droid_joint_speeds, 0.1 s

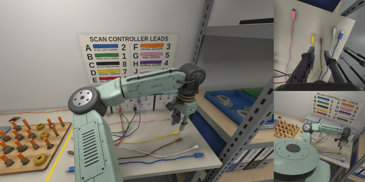R joints -25 108 71 110 -113 -99 -16, 580 -246 109, 1 -3 -100, -96 -27 0, 30. Torso joints 598. Base. Camera 246 -10 491, 86 -10 -49, -11 -99 0

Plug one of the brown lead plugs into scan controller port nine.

[0.03, -0.16, 0.25, 0.19, 0.24, 0.21, -0.11, 0.75, 0.006, 0.000, 0.000, 0.00]
